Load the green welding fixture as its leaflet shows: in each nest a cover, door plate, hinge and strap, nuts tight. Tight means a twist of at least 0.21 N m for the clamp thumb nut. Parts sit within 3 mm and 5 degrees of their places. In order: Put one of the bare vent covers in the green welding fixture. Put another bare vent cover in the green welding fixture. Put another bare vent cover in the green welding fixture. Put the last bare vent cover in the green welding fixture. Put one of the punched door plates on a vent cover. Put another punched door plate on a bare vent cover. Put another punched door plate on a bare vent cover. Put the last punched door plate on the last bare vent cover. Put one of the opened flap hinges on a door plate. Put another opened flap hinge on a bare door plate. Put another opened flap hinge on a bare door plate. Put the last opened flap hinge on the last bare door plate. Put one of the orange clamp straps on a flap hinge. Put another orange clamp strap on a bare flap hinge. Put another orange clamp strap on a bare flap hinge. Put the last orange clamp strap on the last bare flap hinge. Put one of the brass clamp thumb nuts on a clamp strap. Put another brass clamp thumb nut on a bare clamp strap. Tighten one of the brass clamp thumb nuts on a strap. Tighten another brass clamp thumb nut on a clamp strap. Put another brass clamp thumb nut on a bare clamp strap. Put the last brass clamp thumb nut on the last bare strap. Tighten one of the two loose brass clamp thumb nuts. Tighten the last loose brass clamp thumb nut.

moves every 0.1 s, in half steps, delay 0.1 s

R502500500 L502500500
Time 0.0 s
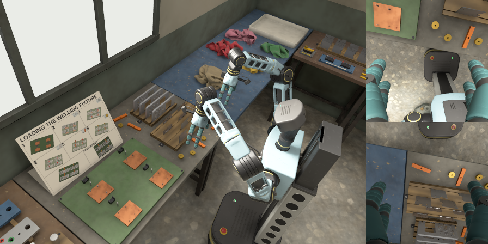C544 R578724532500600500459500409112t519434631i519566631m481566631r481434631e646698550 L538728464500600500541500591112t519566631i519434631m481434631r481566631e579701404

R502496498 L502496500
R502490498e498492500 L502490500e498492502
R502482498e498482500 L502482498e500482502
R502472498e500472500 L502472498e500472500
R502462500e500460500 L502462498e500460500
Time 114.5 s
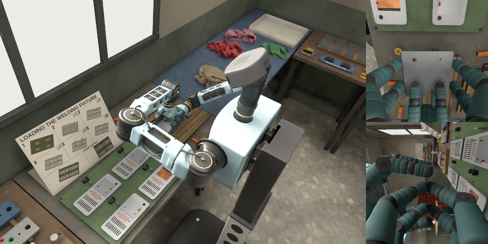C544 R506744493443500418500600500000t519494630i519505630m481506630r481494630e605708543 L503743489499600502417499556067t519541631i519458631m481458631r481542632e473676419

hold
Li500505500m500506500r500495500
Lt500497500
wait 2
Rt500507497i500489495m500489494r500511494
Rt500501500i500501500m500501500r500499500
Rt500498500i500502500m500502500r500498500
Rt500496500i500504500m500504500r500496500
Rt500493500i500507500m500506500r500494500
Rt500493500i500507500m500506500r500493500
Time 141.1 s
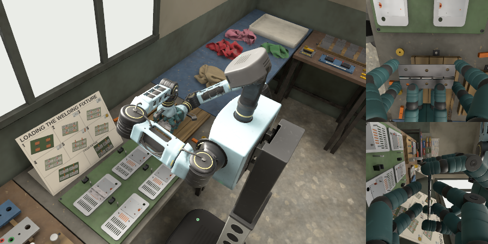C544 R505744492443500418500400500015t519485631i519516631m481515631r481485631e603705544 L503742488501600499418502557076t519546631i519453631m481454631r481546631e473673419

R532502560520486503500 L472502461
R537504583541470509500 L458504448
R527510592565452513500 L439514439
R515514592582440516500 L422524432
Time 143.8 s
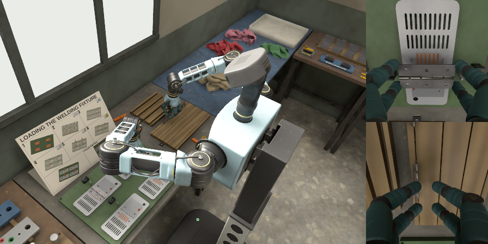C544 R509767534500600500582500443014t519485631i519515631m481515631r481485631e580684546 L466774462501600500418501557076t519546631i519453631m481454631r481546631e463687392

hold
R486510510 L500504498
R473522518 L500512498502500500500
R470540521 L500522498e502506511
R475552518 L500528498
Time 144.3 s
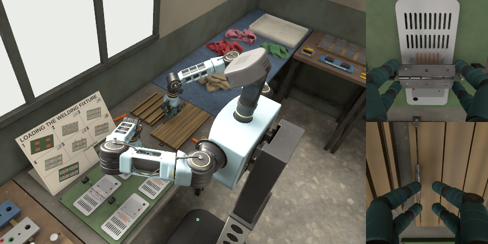C544 R508768536500600500582500443014t519485631i519515631m481515631r481485631e579685545 L466775462501600500418501557076t519546631i519453631m481454631r481546631e463687392

R486556510 L503530496
R493550505502500502500 L502530498
R500534500 L502522498
L502512498
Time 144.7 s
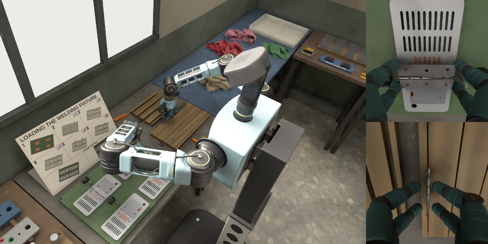C544 R504776538501600499582499443014t519485631i519515631m481515631r481485631e574689543 L466779462501600500418500557076t519546631i519453631m481454631r481546631e463689393

R502508498
R500502498
hold
hold
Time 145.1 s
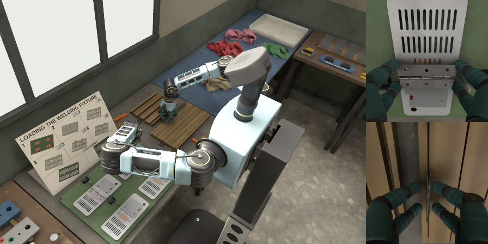C544 R505779538500600500582500443014t519485631i519515631m481515631r481485631e574690543 L466781462500600501418500557076t519546631i519453631m481454631r481546631e463690394

hold
hold
hold
R500496498
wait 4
Rt500504501i500494500m500495500r500504501 Lt500499500i500502500m500503500r500497500
Lt500501500i500501500m500501500r500501500
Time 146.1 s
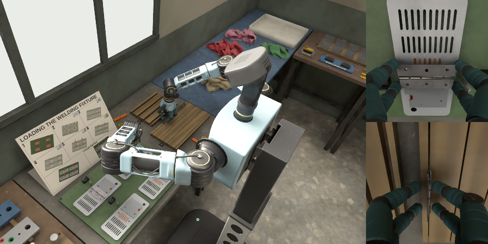C544 R504779538500600500582500443014t519485631i519515631m481515631r481485631e573690543 L466781462500600501418500557076t519546631i519453631m481453631r481546631e463690394

Rt500505500i500494500m500495500r500505500 Lt500502500i500498500m500498500r500502500
Rt500506500i500494500m500494500r500506500 Lt500504500i500496500m500496500r500505500
Rt500506500i500494500m500495500r500506500 Lt500504500i500495500m500496500
Rt500506500i500499500m500495500r500506500 Li500497500
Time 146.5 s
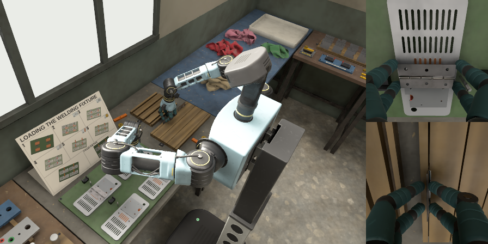C544 R504779538500600500582500443002t519490631i519509632m481509631r481490631e573690543 L466781462500600501418500558080t519548631i519451631m481451631r481547631e463690394

Rt500503498i500493496m500494497r500505497 L500500500i500499500r500505500
Rt500508495i500484491m500486492r500513492
Rt500513492i500476486m500477486r500521487 Lr500506499
Rt500514492i500476486r500521487 Lr500506499
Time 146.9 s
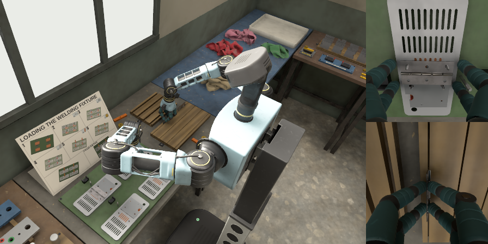C544 R504779538500600500582500443000t519494630i519507631m481506631r481494630e573690543 L466781462500600501418500558086t519550631i519449631m481449631r481548631e463690394

Lr500506499
L500500500r500506499
Rt500513493 L502500502r500507499
Rr500520488 L503500505
hold
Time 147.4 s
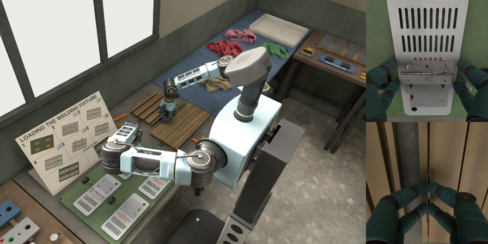C544 R504779538500600500582500443000t519495630i519506631m481506630r481494630e573690543 L467781462500600501418500558086t519550631i519449631m481449631r481550631e463690394

hold
Lr500498500
Lt500501500
Lr500497501
Lr500497501
hold
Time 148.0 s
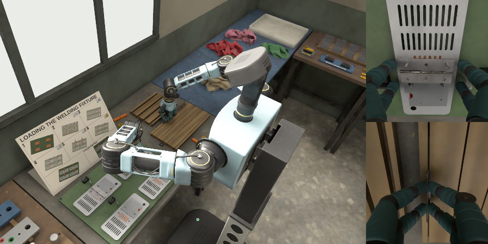C544 R504779538500600500582500443000t519495630i519506631m481506630r481494630e573690543 L467781463501600501418500557086t519551631i519449631m481449631r481552631e464690395

R500484498 L502488498
R500458498498502500500 L502468498
R504428490482514497500 L502442500
R508402477457532491500 L504414501
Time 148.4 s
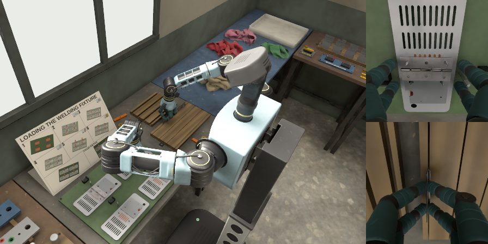C544 R504776538500600499582500443000t519494630i519506631m481506630r481494630e574689543 L467779463501600501418500557086t519551631i519449631m481449631r481551631e463689394

R515396460431550486500 L513394506
R519402444414562483500 L528386517
R521418437404568482500 L544388528
R522432431400570481500 L560394541
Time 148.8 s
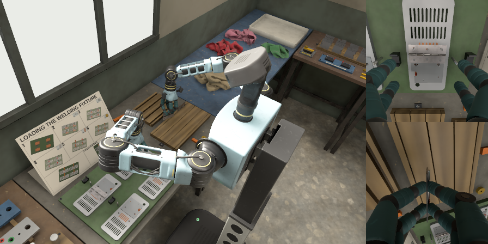C544 R506761531501594467565474429000t519494630i519506631m481506630r481494630e578687545 L469763464500600501418500557086t519551631i519449631m481449631r481551631e463683392

R520442428398570481500 L573402551498500500500
R521450426396570480500 L580410556
R519456422396572480500 L585418559e521460568
R518460418396572480500e577548501 L591424560
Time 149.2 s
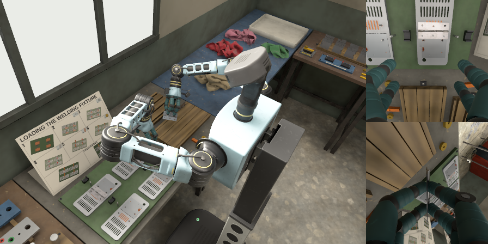C544 R508752519488566426535433435000t519494630i519506631m481506630r481494630e586692546 L479749472500600501418500557086t519551631i519449631m481449631r481551631e464676397

R515464409398572479500 L595430563
R509466398398572479500 L595434563500500500500
R498472392406566480500 L589442560
R484480392424554483500 L580452552
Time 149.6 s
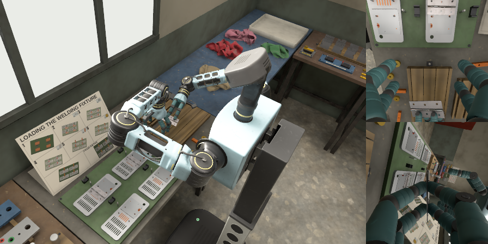C544 R509746505461523411509405471000t519494630i519506631m481506630r481494630e598699546 L493738482500600500418500557086t519551631i519449631m481449631r481551631e468670409

R478488411445538489500 L562464541500500500500
R482494440469522493500
hold
hold
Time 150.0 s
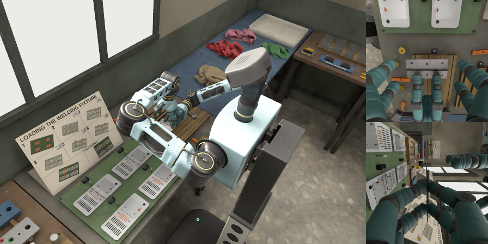C544 R506744493444501417501400498000t519494630i519506631m481506630r481494630e603706544 L503733488500600499418500557086t519551631i519449631m481449631r481551631e473668418

hold
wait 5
L499500496
hold
hold
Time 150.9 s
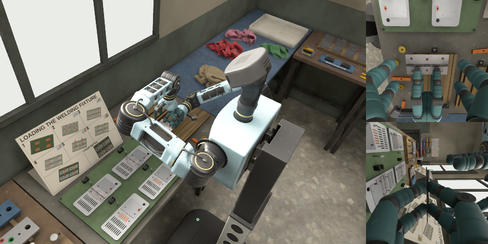C544 R505744492443500418500400500000t519494630i519506631m481506630r481494630e604706543 L503732488500600500418500557086t519551631i519449631m481449631r481551631e474668418

Rt500512494m500478487
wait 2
L501522496505498497500t500503500i500497500m500497500r500504500
L501544496507498495500
L501558496507498495500r500503500
L500556498
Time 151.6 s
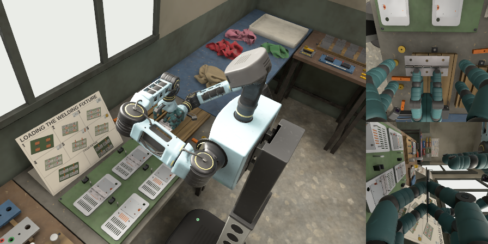C544 R505744492443500418500400500000t519494630i519506631m481506630r481494630e604706543 L503735488501600501418500557090t519553631i519447631m481447631r481553631e473669418

L500540498
hold
hold
hold
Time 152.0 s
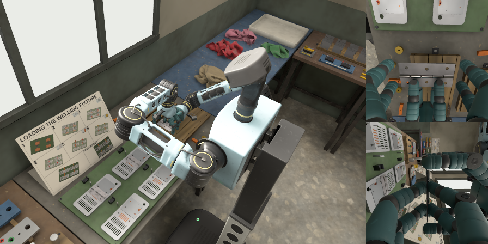C544 R505744492443500418500400500000t519494630i519506631m481506630r481494630e604706543 L503742488502600503417500556092t519554631i519446631m481446631r481554631e472673418

hold
Lt500494500i500506500m500507500r500495500
Lt500488500i500512500m500513500r500489500
Lt500488500m500513500r500489500
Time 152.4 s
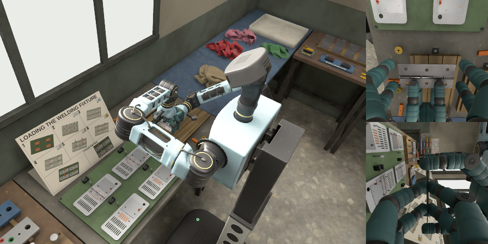C544 R505744492443500418500400500000t519494630i519506631m481506630r481494630e604706543 L503743488502600503417500556086t519551631i519449631m481449631r481552631e472673417

Lt500495500i500504500m500505500r500490500
L501498496t500499500i500501500m500502500r500500499
Lt500496500i500506500m500507500r500496500
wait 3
Rt500506497i500488494m500488494r500510495
Rt500499500i500499500m500501500r500501500
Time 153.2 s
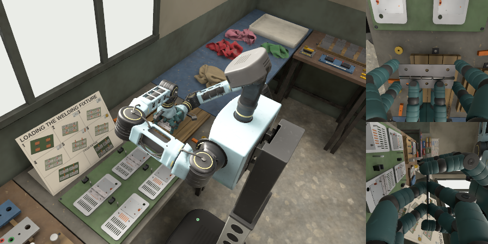C544 R505743492443500418500400500000t519494630i519506631m481506630r481494630e604706543 L503743488502600503417500556076t519546631i519454631m481454631r481546631e472673417

Rt500498500i500502500m500502500r500498500
Rt500496500i500504500m500504500r500496500
Rt500493500i500507500m500506500r500493500
Ri500508499m500507500r500493500
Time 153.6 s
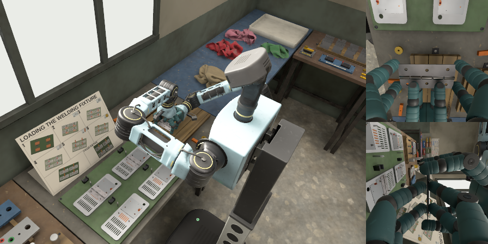C544 R505744492443500418500400500003t519491630i519509631m481510631r481491630e604706543 L503743488502600503417500556075t519546631i519454631m481454631r481546631e472673417

Ri500505500m500505500
Rt500498501i500502500m500502500
R506500503 L496500487
R513500516 L485498471
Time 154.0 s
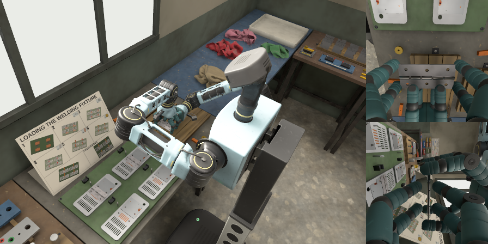C544 R505744492443500418500400500014t519485631i519515631m481515631r481485631e604706543 L503743488502600503417500556075t519546631i519454631m481454631r481546631e472673417

R526500537504498501500 L469498442
R539498559510492502500r500500501 L455496407
R547498583525482506500 L446496377
R549500604545468510500 L442496352
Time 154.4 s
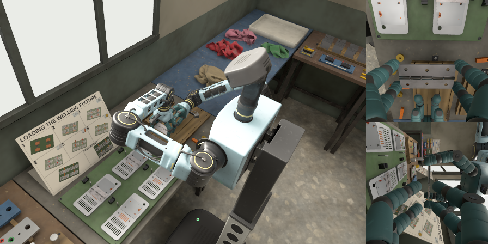C544 R509744498445502417501400497014t519485631i519515631m481515631r481485631e606705544 L498742480502600503417500556075t519546631i519454631m481454631r481546631e469672411

R547502617563454513500 L440496340498500502500
R543504621575446515500 L443498332e486494331
R537506618581440514500 L445502331e503500328
R532506613585438514500 L448504329496500501500
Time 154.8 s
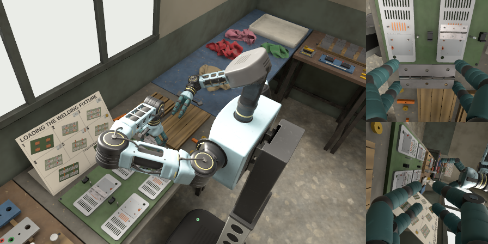C544 R517745515463526411511406468014t519485631i519515631m481515631r481485631e606699546 L488742457501600504417499556075t519546631i519454631m481454631r481546631e463671387

R526508608587438515500 L450510327
R523510605589438515500 L452516328494500501500
R521512603589438515500 L454524330
R522516601588438517500e475456506 L455532332
